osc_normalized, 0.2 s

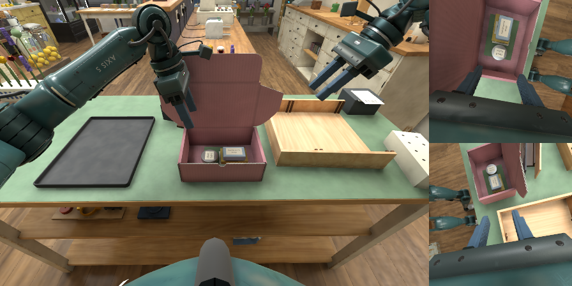R 526 -250 253, 4 54 -84, 100 -6 1, 44. L 518 63 185, -1 -27 -96, -100 1 0, 68. Base. Head 0 42. Camera 113 0 456, 74 0 -67, 0 -100 0

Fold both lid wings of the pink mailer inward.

[0.120, 0.114, -0.015, -0.220, 0.015, 0.014, 0.21, 0.067, 0.184, 0.198, 0.084, -0.004, 0.001, -0.24, 0.000, 0.000, 0.000, 0.000, 0.000]
